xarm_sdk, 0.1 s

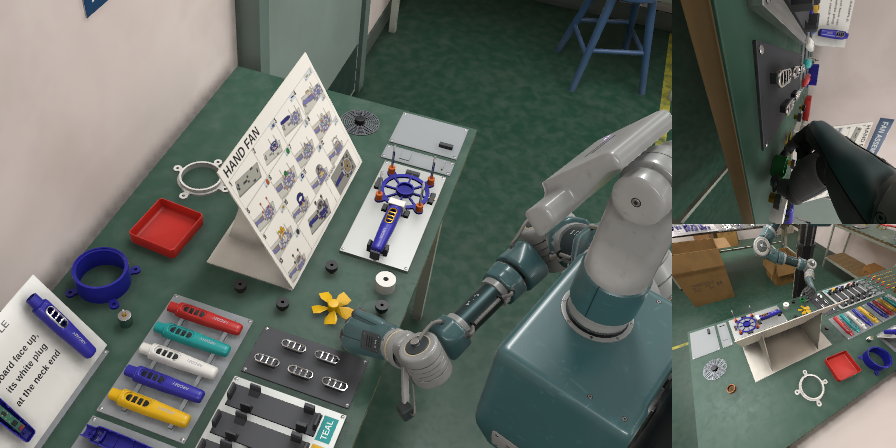R 440 -125 767, 44 -64 -62, 83 56 1, 16, tips 15 25 124, 15 67 125, 7 46 62, -10 42 56, -22 42 51. Base. Camera -46 617 1963, 42 -55 -72, -76 -65 5
arm.set_servo_cartesian([440.1, -125.0, 767.2, 179.0, 51.4, 123.1])
arm.set_gripper_position(143)
arm.move_thumb(14.8, 25.0, 123.9)
arm.move_index(14.8, 66.9, 125.3)
arm.move_middle(6.6, 45.5, 62.4)
arm.move_ring(-10.1, 42.4, 56.1)
arm.move_little(-21.9, 41.9, 50.6)
base.move(0.0, 0.0, 0.0)

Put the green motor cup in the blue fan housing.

arm.set_servo_cartesian([440.3, -125.1, 763.8, 178.9, 51.4, 123.1])
arm.set_gripper_position(11)
arm.move_thumb(15.3, 36.2, 121.2)
arm.move_index(16.5, 55.4, 122.4)
arm.move_middle(6.6, 45.5, 62.3)
arm.move_ring(-10.6, 41.9, 56.7)
arm.move_little(-21.6, 41.9, 50.5)
base.move(0.0, 0.1, 0.0)
